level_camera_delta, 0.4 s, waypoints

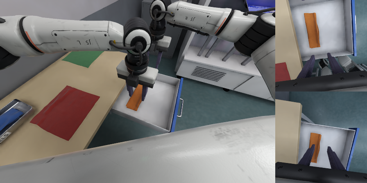R 81 363 425, 0 100 0, 93 0 -38, 50. L -2 363 223, 0 100 0, 93 0 -38, 50. Base. Head -10 56. Camera 1310, 0 83 56, 100 0 0

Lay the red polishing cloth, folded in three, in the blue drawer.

R500500500 L500501500500500501500 B500500521 E500499
